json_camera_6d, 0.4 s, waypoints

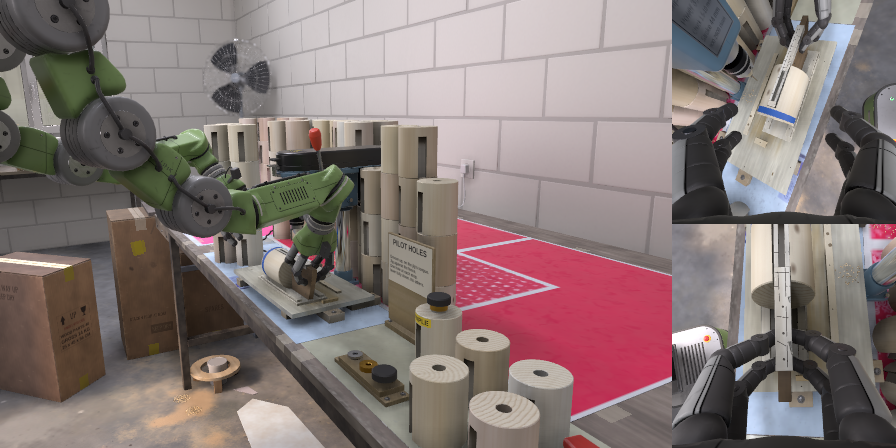R -68 117 1224, -23 75 62, 87 -13 48, 4, tips 18 -10 144, 18 11 144, -18 10 144, -18 -10 144. L -206 8 1332, 61 79 -3, -62 45 -64, 104, tips 18 60 146, 18 -60 147, -18 -60 146, -18 60 146. Base. Camera 466, -2 -98 -22
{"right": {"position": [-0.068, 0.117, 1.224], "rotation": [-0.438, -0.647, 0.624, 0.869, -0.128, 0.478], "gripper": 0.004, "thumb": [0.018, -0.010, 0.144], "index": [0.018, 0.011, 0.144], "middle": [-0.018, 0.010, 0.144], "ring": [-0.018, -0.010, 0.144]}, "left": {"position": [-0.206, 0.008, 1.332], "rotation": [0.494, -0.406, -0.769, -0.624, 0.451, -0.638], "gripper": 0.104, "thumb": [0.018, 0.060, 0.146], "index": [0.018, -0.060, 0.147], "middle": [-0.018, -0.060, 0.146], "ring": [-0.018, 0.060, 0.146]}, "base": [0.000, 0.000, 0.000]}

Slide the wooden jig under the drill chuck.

{"right": {"position": [-0.042, 0.112, 1.249], "rotation": [-0.433, -0.646, 0.629, 0.873, -0.128, 0.470], "gripper": 0.000, "thumb": [0.018, 0.027, 0.116], "index": [0.018, -0.039, 0.098], "middle": [-0.018, -0.039, 0.098], "ring": [-0.018, 0.039, 0.099]}, "left": {"position": [-0.228, -0.050, 1.356], "rotation": [0.646, -0.504, -0.574, -0.396, 0.421, -0.816], "gripper": 0.104, "thumb": [0.018, 0.060, 0.146], "index": [0.018, -0.061, 0.147], "middle": [-0.018, -0.061, 0.147], "ring": [-0.018, 0.061, 0.146]}, "base": [0.000, 0.000, 0.000]}
